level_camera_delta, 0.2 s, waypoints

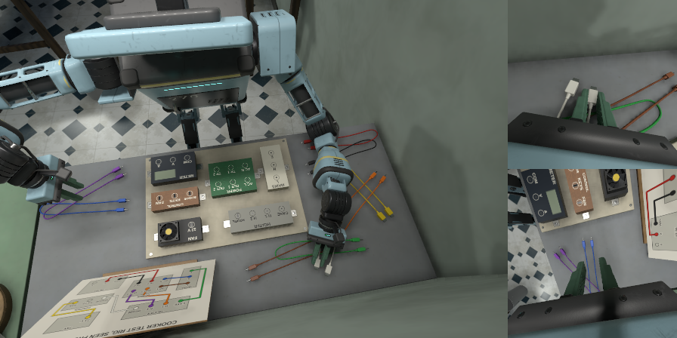R -485 708 244, 17 98 2, 16 -1 -99, 25. L 211 916 81, -20 62 -76, -96 1 26, 16. Base. Camera 932, 0 91 40, 100 0 0

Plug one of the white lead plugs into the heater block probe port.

R500500500 L500499500500500500484 B500500500
